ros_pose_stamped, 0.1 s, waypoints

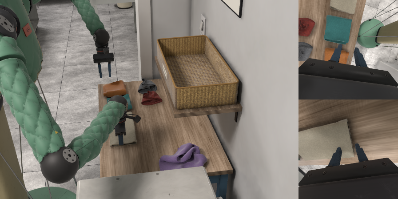R 499 -148 819, 0 17 -99, 1 -99 -17, 43. L 449 278 940, 1 -38 -93, -100 -1 0, 38. Base. Camera 495 -1550 1871, 9 85 -52, 99 -12 -3
right_pose: {position: {x: 0.4994, y: -0.1478, z: 0.8192}, orientation: {x: -0.997, y: -0.007, z: 0.002, w: 0.083}}
right_gripper: {position: 0.0429}
left_pose: {position: {x: 0.4489, y: 0.2777, z: 0.9405}, orientation: {x: 0.698, y: -0.690, z: 0.139, w: 0.134}}
left_gripper: {position: 0.0381}
base: {forward: 0.0000, left: 0.0000, turn_left: 0.000}

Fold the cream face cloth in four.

right_pose: {position: {x: 0.4989, y: -0.1463, z: 0.8007}, orientation: {x: -0.996, y: -0.003, z: 0.001, w: 0.087}}
left_pose: {position: {x: 0.4489, y: 0.2778, z: 0.9405}, orientation: {x: 0.698, y: -0.690, z: 0.139, w: 0.132}}
